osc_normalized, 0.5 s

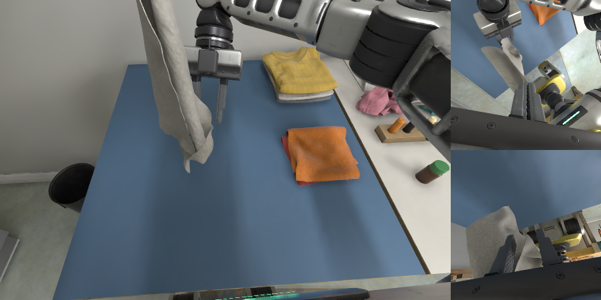R 419 2 227, -64 16 -75, -24 -97 0, 34. L 392 37 496, -26 -20 -94, -71 -62 33, 2. Base. Head -5 55. Camera 112 -6 544, 57 -5 -82, -9 -100 0

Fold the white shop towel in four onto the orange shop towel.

[0.000, 0.000, 0.000, 0.000, 0.000, 0.000, 0.38, 0.000, 0.000, 0.000, 0.000, 0.000, 0.000, 1.00, 0.000, 0.000, 0.000, 0.000, 0.000]
